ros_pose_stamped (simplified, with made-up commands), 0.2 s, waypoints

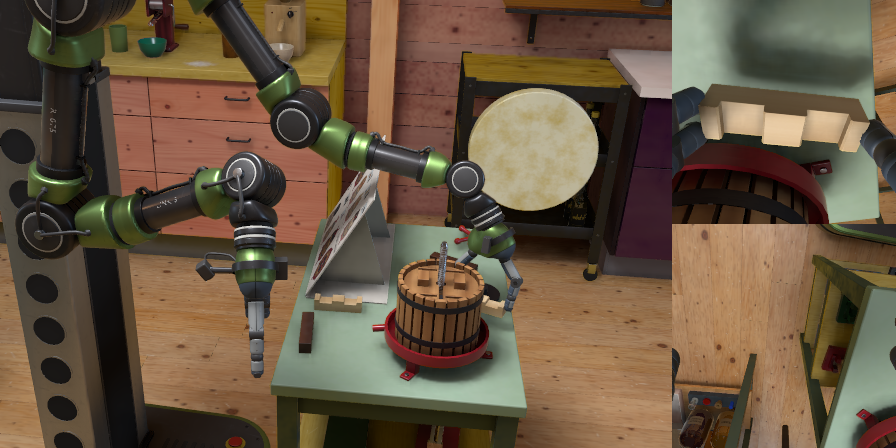R 338 -300 188, 0 0 -100, -26 97 1, 126, tips 0 -75 146, 12 74 147, -12 74 147. L 684 99 62, -6 -17 -98, 95 -32 0, 92, tips 0 54 145, 12 -54 147, -12 -55 147. Base. Camera 606 -1233 856, -14 89 -44, 99 17 2
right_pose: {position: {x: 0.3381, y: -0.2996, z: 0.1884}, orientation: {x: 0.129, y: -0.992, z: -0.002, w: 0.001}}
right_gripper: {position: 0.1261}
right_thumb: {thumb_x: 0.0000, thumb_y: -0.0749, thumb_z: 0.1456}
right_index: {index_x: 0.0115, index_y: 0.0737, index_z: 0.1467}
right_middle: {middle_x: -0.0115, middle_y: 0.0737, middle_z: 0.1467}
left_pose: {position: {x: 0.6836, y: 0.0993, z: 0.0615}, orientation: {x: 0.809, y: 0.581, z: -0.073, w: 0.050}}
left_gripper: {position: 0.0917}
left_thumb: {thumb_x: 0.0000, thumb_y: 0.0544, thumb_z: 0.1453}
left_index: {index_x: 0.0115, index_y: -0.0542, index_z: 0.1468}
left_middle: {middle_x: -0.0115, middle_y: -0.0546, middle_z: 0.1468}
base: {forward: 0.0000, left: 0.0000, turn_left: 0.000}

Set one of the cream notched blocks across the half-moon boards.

right_pose: {position: {x: 0.3380, y: -0.2998, z: 0.1883}, orientation: {x: 0.130, y: -0.992, z: -0.002, w: 0.001}}
right_index: {index_x: 0.0115, index_y: 0.0736, index_z: 0.1468}
right_middle: {middle_x: -0.0115, middle_y: 0.0736, middle_z: 0.1468}
left_pose: {position: {x: 0.6835, y: 0.1007, z: 0.1091}, orientation: {x: 0.900, y: 0.426, z: -0.081, w: 0.036}}
left_gripper: {position: 0.0767}
left_thumb: {thumb_x: 0.0000, thumb_y: 0.0428, thumb_z: 0.1456}
left_index: {index_x: 0.0115, index_y: -0.0435, index_z: 0.1477}
left_middle: {middle_x: -0.0115, middle_y: -0.0459, middle_z: 0.1475}
base: {forward: -0.0001, left: 0.0001, turn_left: 0.000}
